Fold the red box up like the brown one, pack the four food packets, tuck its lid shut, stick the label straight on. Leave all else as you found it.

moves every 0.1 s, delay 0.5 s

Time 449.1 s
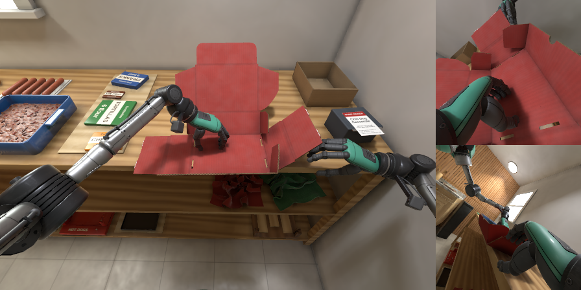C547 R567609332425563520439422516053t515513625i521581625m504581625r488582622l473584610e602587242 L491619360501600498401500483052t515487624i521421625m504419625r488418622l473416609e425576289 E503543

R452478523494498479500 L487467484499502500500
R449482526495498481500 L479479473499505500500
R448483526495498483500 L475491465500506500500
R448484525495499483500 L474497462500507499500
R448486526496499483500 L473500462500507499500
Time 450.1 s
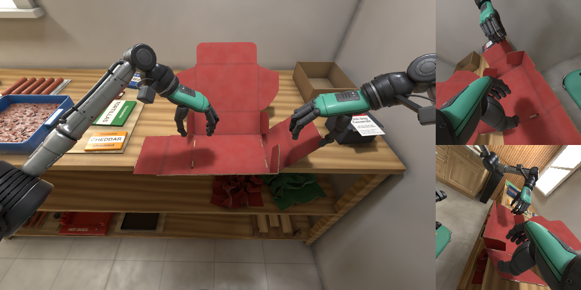C547 R548583337484599499403485520053t515513625i521581625m504581625r488582622l473584610e606567266 L480591344498600496401498488053t515487624i521419626m504419625r488418622l473416609e408572283 E503543

R480547523 L473501462501507500500
R481548522 L473501462501507500500
R481549522 L473503462500507499500
R482548520 L474507464500507499500
R489538514 L479518469500506499500
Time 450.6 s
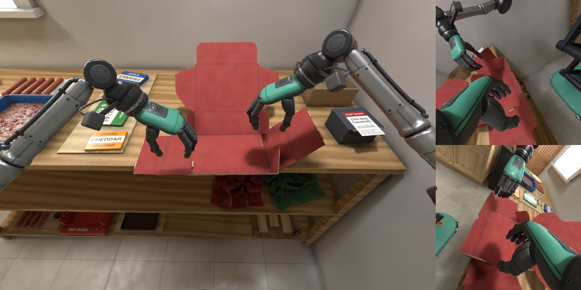C547 R529590350503600494402504519053t515513625i521581625m504581625r488582622l473584610e589566282 L467591326499600498400499500053t515487624i521419626m504419625r488418622l473416609e392572268 E503543

R496527505 L484529477500505500500
R501522501 L491539487
R501519500 L497540495
R500512500m500500501 L500527499
R502512499 L500511501
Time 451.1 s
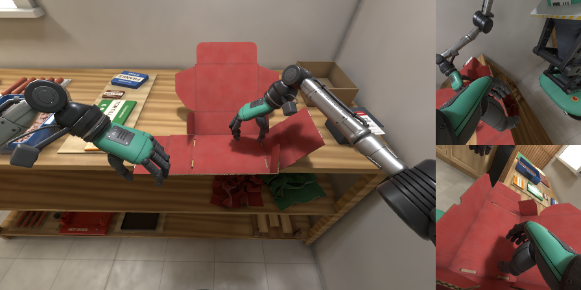C547 R519613361503600494402504519053t515513625i521581625m504581625r488582622l473584610e575570287 L454593307500600501401500512053t515487624i521419626m504419625r488418622l473416609e378561249 E503543

hold
Rm500503502
Ri500502501
Rm499504503
hold
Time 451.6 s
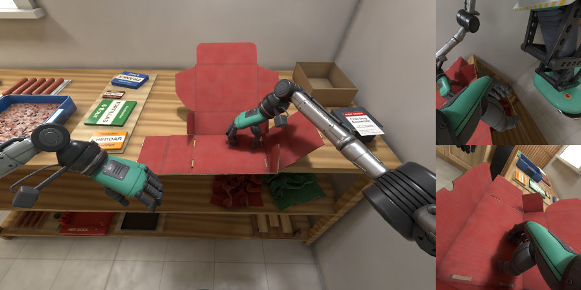C547 R518619362501600495402502519052t515513625i521580625m504579624r488582622l473584610e574571287 L450609303500600500401500515053t515487624i521419626m504419625r488418622l473416609e377562245 E503543

Ri500503501m499505503 L501500503
L501501504
hold
R502512500m499506503
Ri500504500
hold
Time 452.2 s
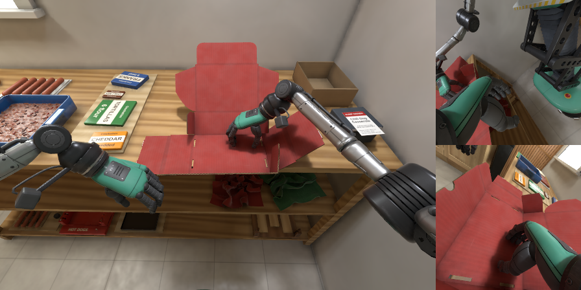C547 R518619362500600496402501519051t515513625i521579625m504579625r488582622l473584610e574572287 L451609303500600500401500515053t515487624i521419626m504419625r488418622l473416609e377562245 E503543

Rm499507503 L500502503
L501505504
Rm499508503 L503509506
L504511507
Rm499509503 L504511507
Ri501502500 L504510507
Rm499510503 L501509513
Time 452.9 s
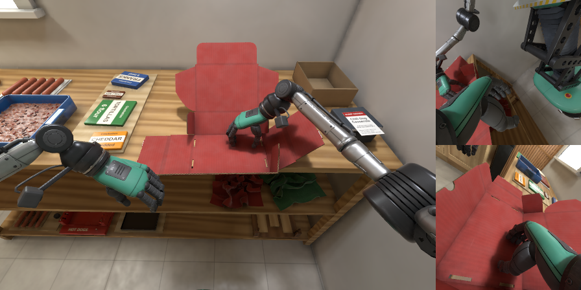C547 R518619362500600496402501518052t515513625i521581626m504579625r488582622l473584610e574572287 L451609304500600500401500515053t515487624i521419626m504419625r488418622l473416609e377563245 E503543

Rm498510503 L494505525
L491502536500499500500
Rm498511503 L495501542
Ri500500499 L504501542500498500500
L512501541499498500500
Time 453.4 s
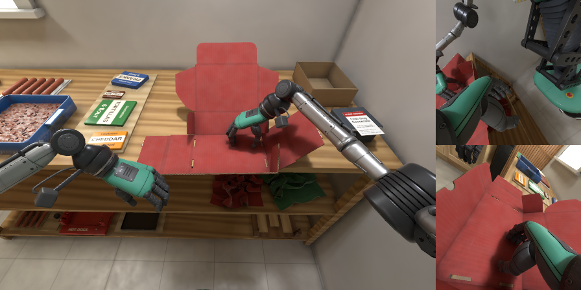C547 R518619362500600496402501518053t515513625i521582626m504579625r488582622l473584610e574572287 L452614306500600500401500515053t515487624i521419626m504419625r488418622l473416609e380567247 E503543

Ri499499500m499512503 L517501540498500501500
L519501540496502501500l499500500
Ri499498501m499513503 L523500536494504501500
L530500529493506502500
Ri500499500m498513503 L536499521493504502500r499500500
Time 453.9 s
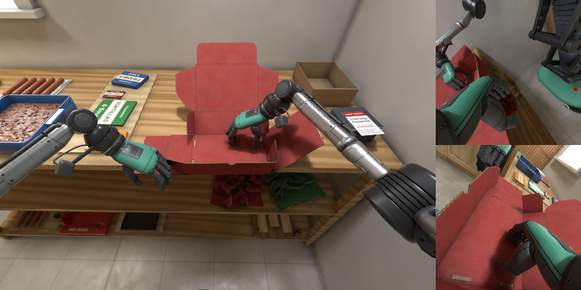C547 R518619362500600496402501519053t515513625i522582625m504579625r488582622l473584610e574572287 L452615326500600500401500513053t515487624i521419626m504419625r488418622l473416609e390575260 E503543

Rm498514503 L540500514494500501500
L540501505496494501500
Ri500498500 L537501494499487501500m500498500
Rm498515503 L522501490500489500500m500499500
L496501497500501499500
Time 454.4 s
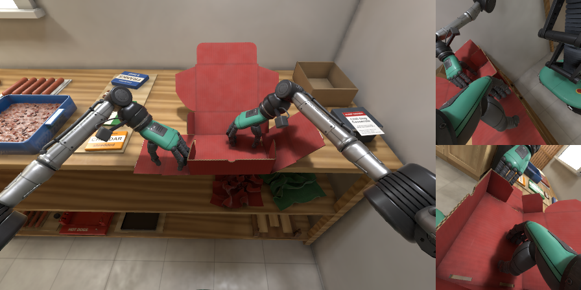C547 R518619362500600496402501519053t515513625i521582626m504579625r488582622l473584610e574572287 L465615340498599490402500519053t515487624i521419626m504420625r488418622l472416609e408577280 E503543

R501512500 L472501505501511499500i500498500
L459502505502511499500
Rm498515503 L456498500504505499500i500499500
L455489496506499499500
L460478495506497499500
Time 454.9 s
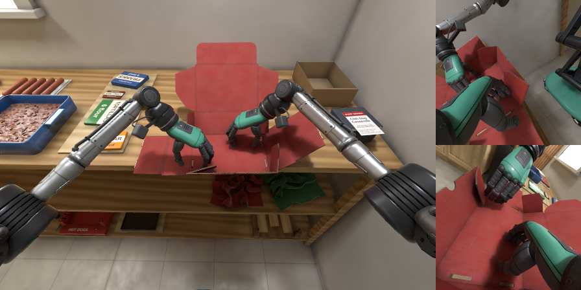C547 R518619362500600496402501519052t515513625i521581626m504580625r488582622l473584610e574572287 L478614339499599486400500507053t515487624i521420625m504419625r487418622l472416609e413579281 E503543

L470467497504497500500
Ri501500499m498516503 L481459500502498500500i500501500
L489454504
L495460505e496484510
Ri500501501m499516503 L498478504
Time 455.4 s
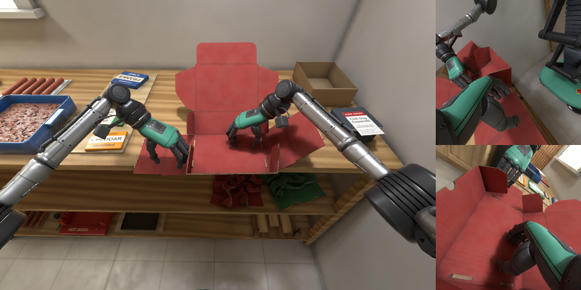C547 R518619362500600496402501519052t515513625i521580626m504580625r488582622l473584610e574572287 L457610338499600495401500517054t515487624i521419625m504419625r487418622l472416609e401576274 E503543

L499494503
hold
hold
Ri499500500m498517503
hold
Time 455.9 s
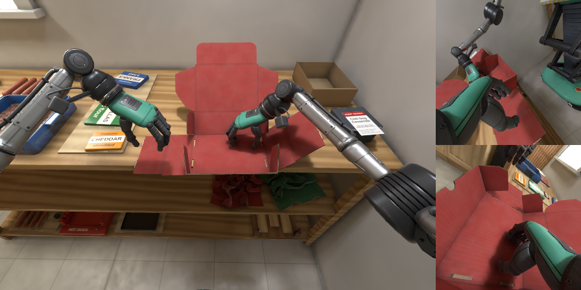C547 R518619362500600496402501519053t515513625i522581625m504580625r488582622l473584610e574572287 L451591338499600497401500515053t515487624i521419626m504419625r487418622l472416609e396569276 E503543

L500502502
L499503503
Ri500499499
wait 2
Ri500501500m499518503 L493504499501491493500
L486507496502482485500
